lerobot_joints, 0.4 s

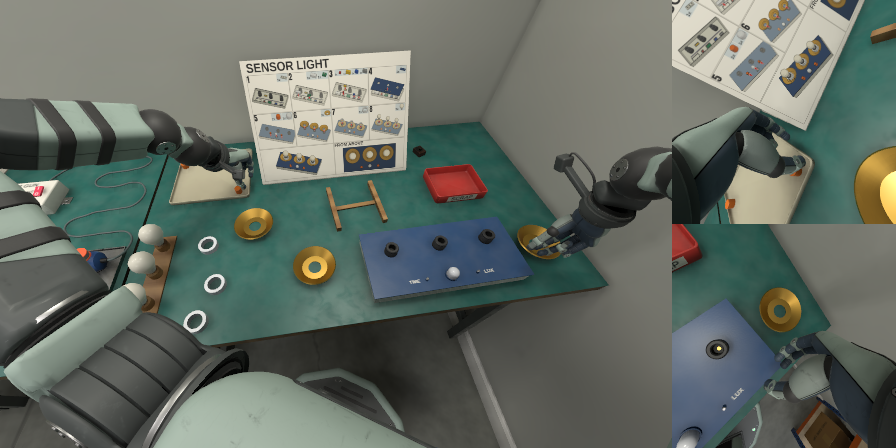R joints 141 -5 -18 92 -18 -47 62, 515 -238 101, -30 47 -83, 43 -71 -56, 26, tips 12 20 104, 20 59 105, 6 58 105, -8 34 55. L joints 160 55 -3 108 25 2 -46, 493 430 57, 1 -1 -100, -99 -12 -1, 17, tips 13 -19 105, 13 -60 105, 5 -37 62, -8 -34 55. Torso joints 623. Base. Head 22 54. Camera 122 29 547, 54 22 -81, 37 -93 0
{"right_j1.pos": 140.5, "right_j2.pos": -5.2, "right_j3.pos": -17.7, "right_j4.pos": 92.3, "right_j5.pos": -18.3, "right_j6.pos": -47.3, "right_j7.pos": 61.7, "right_grip.pos": 32, "right_thumb_x.pos": 12.1, "right_thumb_y.pos": 20.0, "right_thumb_z.pos": 103.9, "right_index_x.pos": 20.0, "right_index_y.pos": 58.9, "right_index_z.pos": 105.1, "right_middle_x.pos": 5.6, "right_middle_y.pos": 58.4, "right_middle_z.pos": 104.9, "right_ring_x.pos": -8.4, "right_ring_y.pos": 34.1, "right_ring_z.pos": 55.5, "left_j1.pos": 159.6, "left_j2.pos": 55.4, "left_j3.pos": -3.2, "left_j4.pos": 108.5, "left_j5.pos": 25.4, "left_j6.pos": 2.4, "left_j7.pos": -46.4, "left_grip.pos": 21, "left_thumb_x.pos": 13.0, "left_thumb_y.pos": -18.9, "left_thumb_z.pos": 104.9, "left_index_x.pos": 12.9, "left_index_y.pos": -60.2, "left_index_z.pos": 105.2, "left_middle_x.pos": 5.3, "left_middle_y.pos": -36.5, "left_middle_z.pos": 62.4, "left_ring_x.pos": -8.2, "left_ring_y.pos": -34.3, "left_ring_z.pos": 55.0, "t1.pos": 623.3, "forward.pos": 0.0, "left.pos": 0.0, "turn_left.pos": 0.0, "pan.pos": 22.0, "tilt.pos": 54.1}

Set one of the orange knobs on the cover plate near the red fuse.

{"right_j1.pos": 140.5, "right_j2.pos": -5.2, "right_j3.pos": -17.7, "right_j4.pos": 92.3, "right_j5.pos": -18.3, "right_j6.pos": -47.3, "right_j7.pos": 61.7, "right_grip.pos": 33, "right_thumb_x.pos": 12.2, "right_thumb_y.pos": 19.8, "right_thumb_z.pos": 104.0, "right_index_x.pos": 20.2, "right_index_y.pos": 59.7, "right_index_z.pos": 105.2, "right_middle_x.pos": 5.6, "right_middle_y.pos": 58.4, "right_middle_z.pos": 104.9, "right_ring_x.pos": -8.4, "right_ring_y.pos": 34.1, "right_ring_z.pos": 55.6, "left_j1.pos": 155.8, "left_j2.pos": 58.0, "left_j3.pos": -6.8, "left_j4.pos": 91.7, "left_j5.pos": 23.5, "left_j6.pos": -4.9, "left_j7.pos": -48.1, "left_grip.pos": 22, "left_thumb_x.pos": 13.1, "left_thumb_y.pos": -18.5, "left_thumb_z.pos": 105.0, "left_index_x.pos": 12.9, "left_index_y.pos": -60.0, "left_index_z.pos": 105.2, "left_middle_x.pos": 5.3, "left_middle_y.pos": -36.6, "left_middle_z.pos": 62.3, "left_ring_x.pos": -8.1, "left_ring_y.pos": -34.3, "left_ring_z.pos": 55.1, "t1.pos": 623.3, "forward.pos": -0.1, "left.pos": 0.0, "turn_left.pos": 0.0, "pan.pos": 22.0, "tilt.pos": 54.1}
